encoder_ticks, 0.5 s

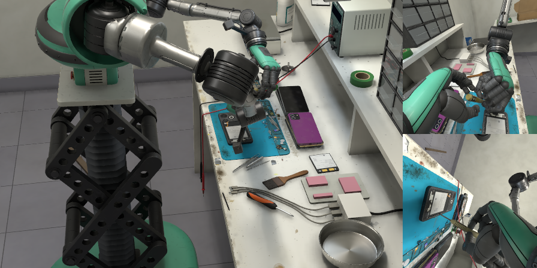R joints 83 35 -132 99 44 23 -51, 397 28 863, 62 61 -49, -70 71 0, 0, tips 17 35 106, 19 55 108, 7 45 63, -10 43 56, -22 42 51. L joints 28 38 -42 98 88 -58 -25, 408 38 907, -29 -38 -88, -54 83 -18, 31, tips 15 -24 124, 23 -70 126, 6 -70 125, -10 -40 66, -21 -39 60. Torso joints 343. Base. Camera 75 -1509 1888, 9 81 -58, 99 -12 -1
2997,2451,547,3174,2547,2312,1470,0,17,35,106,19,55,108,7,45,63,-10,43,56,-22,42,51,2366,2485,1572,3166,3047,1386,1769,31,15,-24,124,23,-70,126,6,-70,125,-10,-40,66,-21,-39,60,343,0,0,2048

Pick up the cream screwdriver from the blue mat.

2997,2451,547,3174,2547,2312,1470,0,18,40,104,20,49,105,7,44,64,-10,43,56,-21,41,52,2366,2485,1572,3166,3047,1386,1769,7,16,-40,123,23,-57,124,6,-58,124,-10,-40,64,-21,-39,58,343,0,0,2048
